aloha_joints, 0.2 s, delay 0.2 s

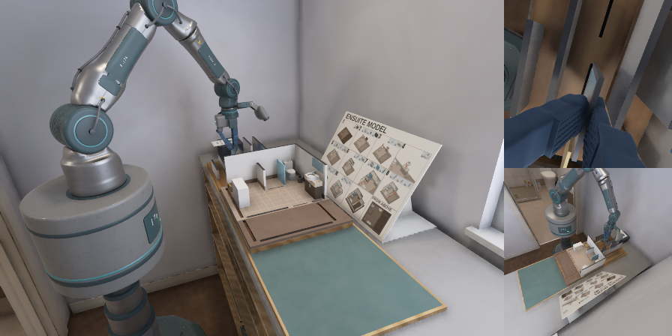R joints -43 39 104 0 36 120, 432 373 123, 0 0 -100, 98 22 0, 3. Torso joints 233. Base. Camera 432 -831 562, 5 91 -41, 99 -9 -7
[-0.748, 0.681, 1.815, 0.000, 0.636, 2.097, 0.03, 0.233, 0.000, 0.000, 0.000]

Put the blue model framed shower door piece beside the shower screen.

[-0.665, 0.513, 1.788, -0.004, 0.840, 1.746, 0.00, 0.233, 0.000, 0.000, 0.000]
